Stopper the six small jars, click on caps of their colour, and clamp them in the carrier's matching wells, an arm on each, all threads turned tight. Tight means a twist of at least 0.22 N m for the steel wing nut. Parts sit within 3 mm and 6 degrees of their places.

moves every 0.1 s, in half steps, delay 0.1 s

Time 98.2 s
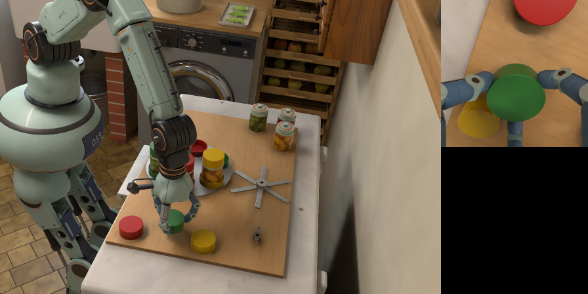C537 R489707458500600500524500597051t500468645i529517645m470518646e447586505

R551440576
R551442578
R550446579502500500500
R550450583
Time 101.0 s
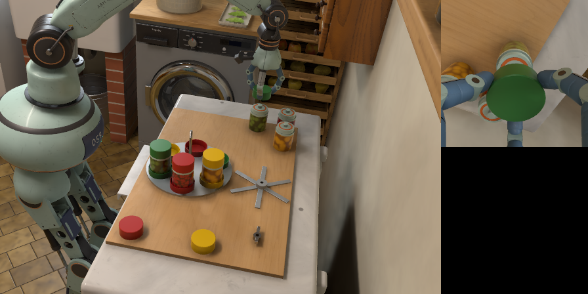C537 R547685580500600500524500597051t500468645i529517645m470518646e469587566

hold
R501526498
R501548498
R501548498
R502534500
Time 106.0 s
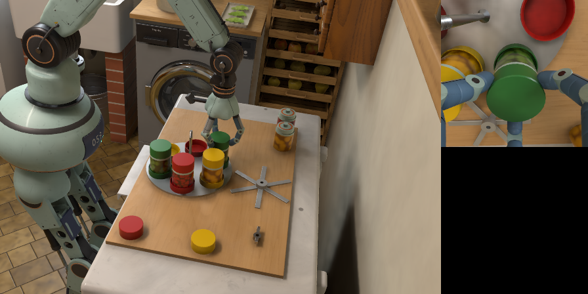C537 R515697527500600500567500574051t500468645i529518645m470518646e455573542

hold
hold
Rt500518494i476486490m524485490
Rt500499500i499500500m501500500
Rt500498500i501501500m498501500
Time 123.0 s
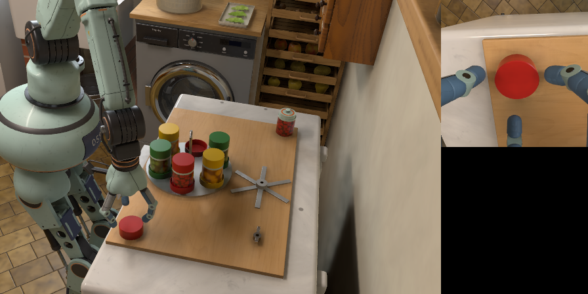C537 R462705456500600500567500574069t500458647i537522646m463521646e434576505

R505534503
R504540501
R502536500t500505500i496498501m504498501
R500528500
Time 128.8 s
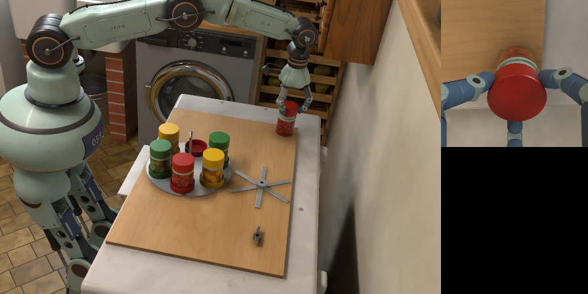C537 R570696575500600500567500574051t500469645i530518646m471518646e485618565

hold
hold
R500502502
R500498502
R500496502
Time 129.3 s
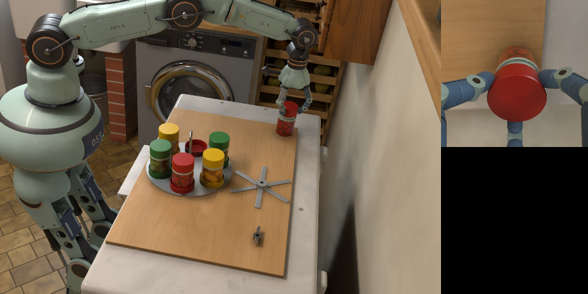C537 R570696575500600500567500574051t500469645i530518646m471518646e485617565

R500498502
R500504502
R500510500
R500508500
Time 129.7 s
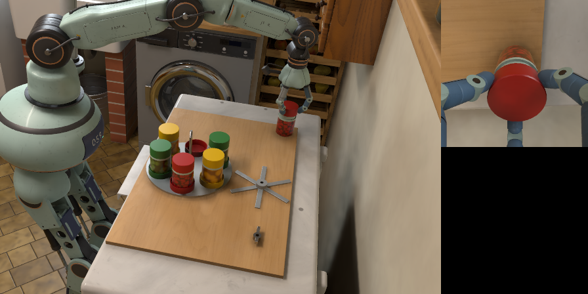C537 R570696576500600500567500574051t500469645i530518646m471518646e486618566

hold
hold
R500508500
R500518500
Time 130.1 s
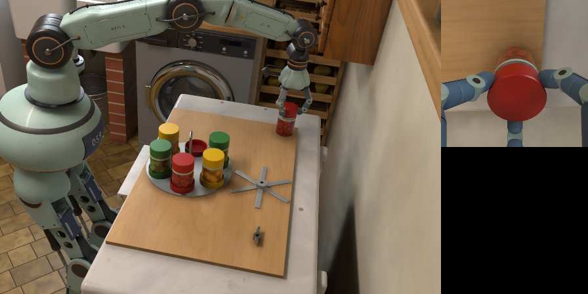C537 R570697576500600500567500574051t500469645i530518646m471518646e486618566

R500524500
R500532500
R502526500
R500524500t500534482i457474470m543474470
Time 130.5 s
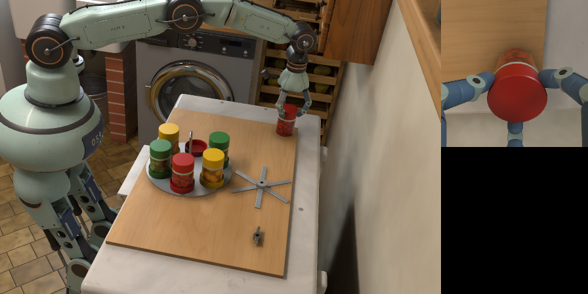C537 R570699576500600500567500574051t500469645i530518646m471518646e486619566

hold
hold
R500506500
R498490499
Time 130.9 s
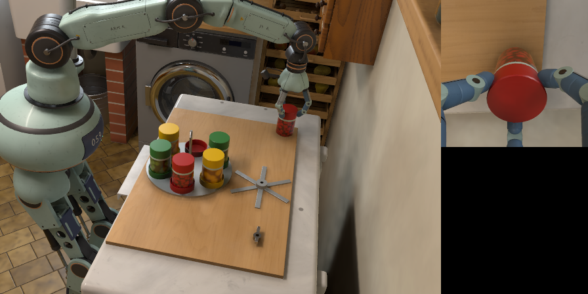C537 R570699576501600500567499574051t500469645i530517646m471517646e486619566

R479480489
R453470476
R428466466
R414470459500498500500
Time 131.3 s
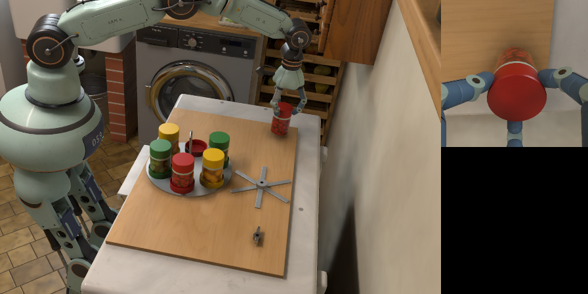C537 R563695572500600500567500574051t500469645i530517646m471517646e482609564

R407476456
R407480456
R405482455
R405484453500498502500
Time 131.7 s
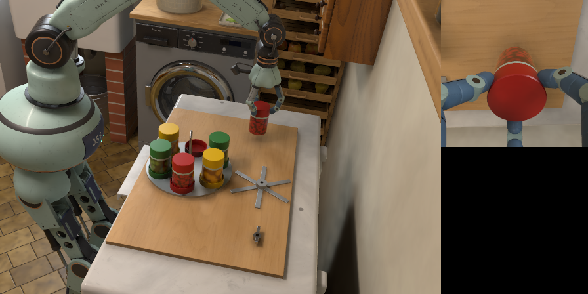C537 R544691563501600500566499575051t500469645i530517646m471517646e469586559

R405484455
R407486454
R407486456499498502500
R407484456
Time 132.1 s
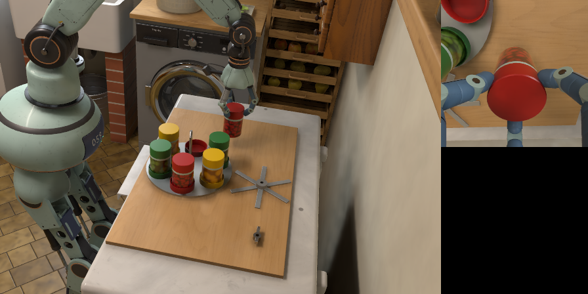C537 R523688552501600500565499576051t500469645i530517646m471517646e456572554

R407482456
R412482457
R428488466
R451496477
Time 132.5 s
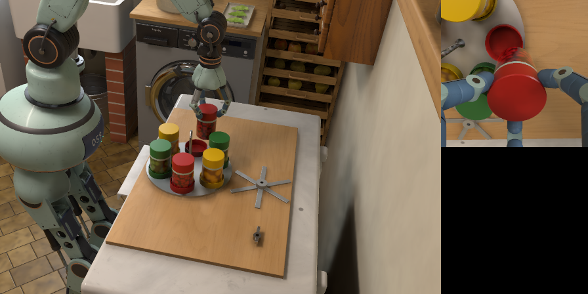C537 R503684543501600500565499576051t500469645i530517646m471517646e441563551

R477500489
hold
hold
R501520496
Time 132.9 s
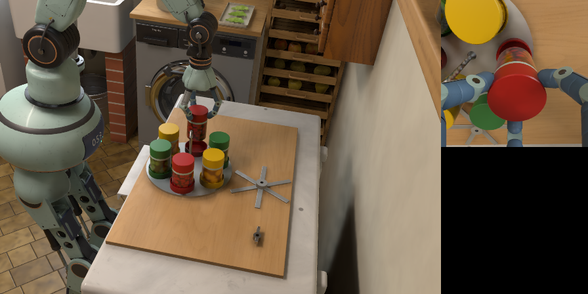C537 R498685541500600500565500576051t500469645i530517646m471517646e437561550

R501542494
R501542496
R500528498
R498520500
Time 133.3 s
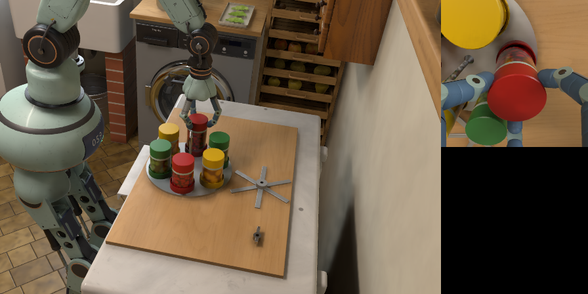C537 R498692540500600500565500576051t500469645i530517646m471517646e442563549

R500518500
R500514500
R500512500
R500508500
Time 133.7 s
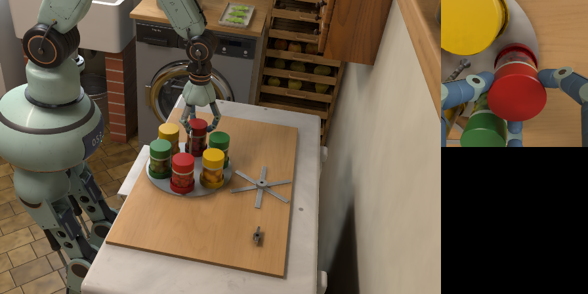C537 R498696540500600500565500576051t500469645i530517646m471517646e445565549

R500506500
hold
hold
Rt500527488i465480481m535479480
Rt500510497i487492496m513492496
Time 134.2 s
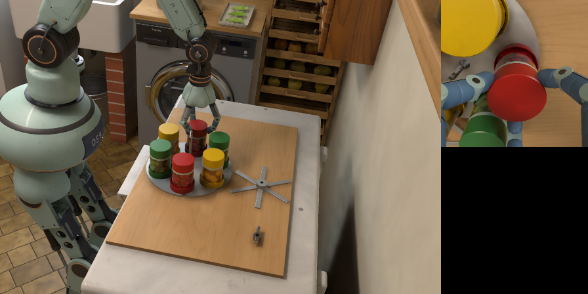C537 R498697540500600500565500576051t500469645i530517646m471517646e446566548

R500502500t500499500i501500500m499500500
Rt500497500i502502500m498502500
Rt500496500i503502500m496502500
Rt500492500i505504500m494504500
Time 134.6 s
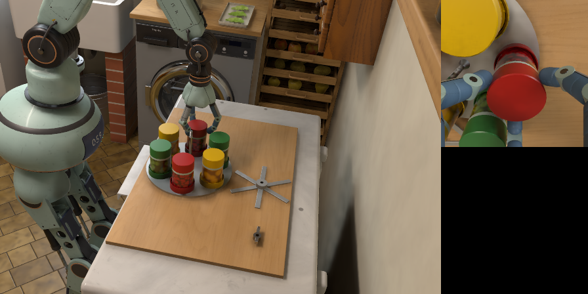C537 R498697540500600500565500576057t500465645i533518646m469519646e446566548

Rt500492501i505504501
Rt500495501i503502501m496502501
R500490500
R500472500i499499500
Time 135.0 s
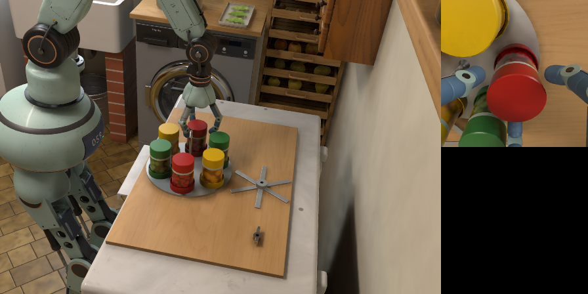C537 R498697540500600500565500576070t500458646i538522647m463522647e446566548

R508454498t500511500i490494500m510494500
R522444497i489494500
R546450487t500512500i489494500m511493500
R570468473t500504499i494496498m506496498
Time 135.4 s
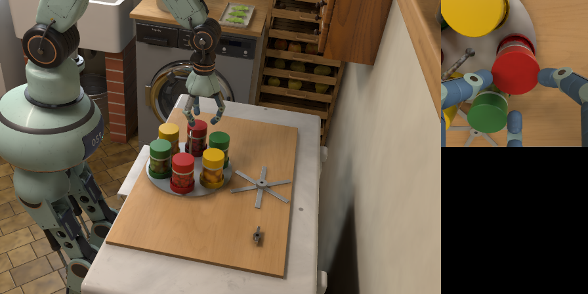C537 R502687539500600500565500576051t500467646i529517647m470517647e441563549

R584490457t500516494i479488491m521488491
R588508448t500506498i492495497m508495497
R585522443t500514495i482490492m518490492
R576532439t500493504i509505505m491505505
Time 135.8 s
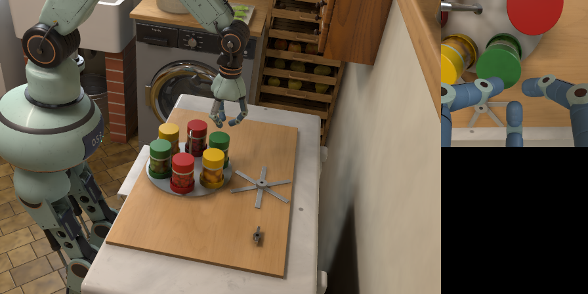C537 R520685530499600500565500576021t500479643i515509642m485509642e451569545

R571540434i510506505
R567546435
R565550435
R561554438
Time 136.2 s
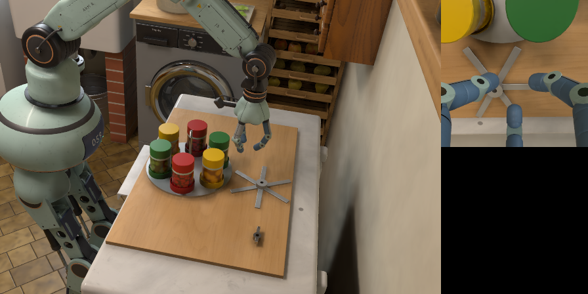C537 R536694516499600501565500576038t500473647i523513646m477513647e464583538

R553554446
R534546463
R518530479
R506514492
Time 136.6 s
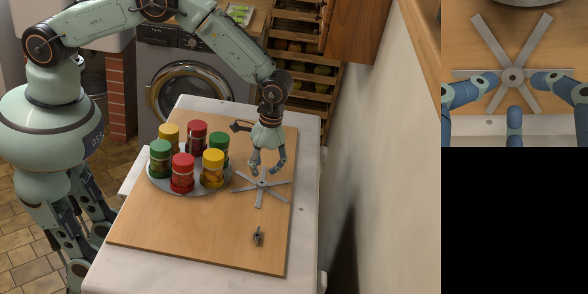C537 R545705506499600500565500576039t500472647i524514647m476514647e474599531

hold
hold
hold
R500518500
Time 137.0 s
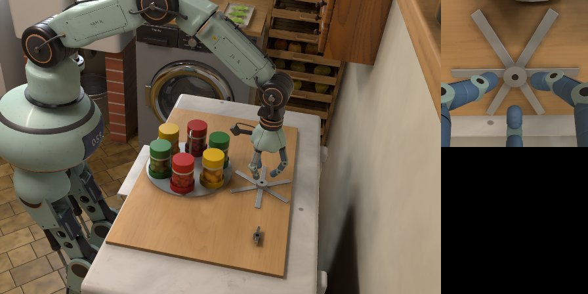C537 R546706505500600500565500576039t500472647i524514647m476514647e474601530

R500534498
R501538498500498500500
R502532500t500506500i495497500m505497500
R500526500
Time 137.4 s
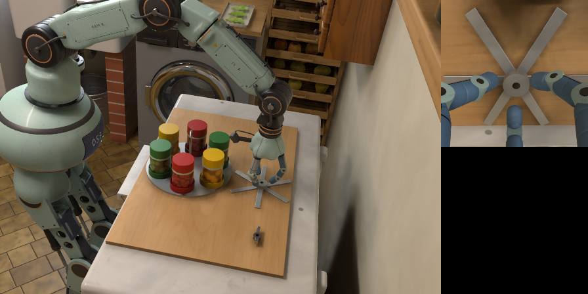C537 R546712505499600500564500577039t500472647i524514647m476514647e476604530

R500518500t500506500m505497500
R500510500t500506500i495497500m505497500
Rt500506500i499500500m501500500
R498502500t500506499m501500499
